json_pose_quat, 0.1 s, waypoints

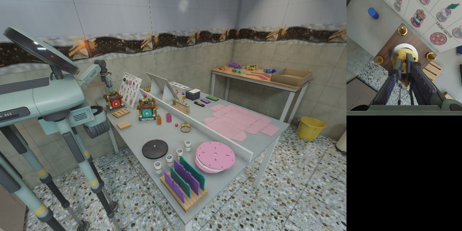R 482 576 201, 13 12 -98, 65 -76 0, 8. Base. Camera 178 -843 663, 50 70 -51, 80 -61 -4
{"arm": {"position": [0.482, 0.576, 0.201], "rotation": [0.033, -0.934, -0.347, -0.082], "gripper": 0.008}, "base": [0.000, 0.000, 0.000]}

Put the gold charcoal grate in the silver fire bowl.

{"arm": {"position": [0.481, 0.576, 0.187], "rotation": [0.035, -0.926, -0.366, -0.081], "gripper": 0.007}, "base": [-0.001, 0.000, 0.000]}
